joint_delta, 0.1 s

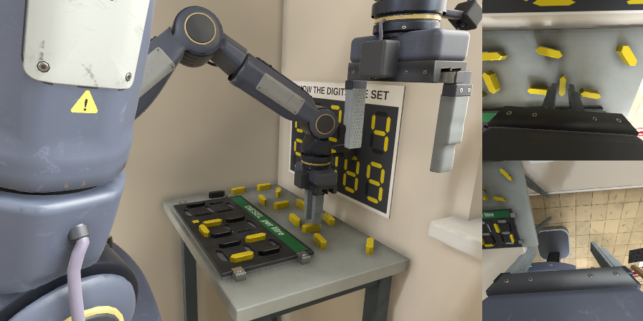R joints -24 13 -5 91 -18 83 22, 422 -170 277, 0 0 -100, 0 -100 0, 110. L joints -8 53 -5 73 -19 57 8, 583 165 31, 0 -1 -100, -13 -99 1, 22. Torso joints 535. Base. Camera 102 -439 360, 42 87 -25, 90 -44 0

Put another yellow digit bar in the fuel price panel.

R500501500499500500500500 L501501499504499494501500 B500500500
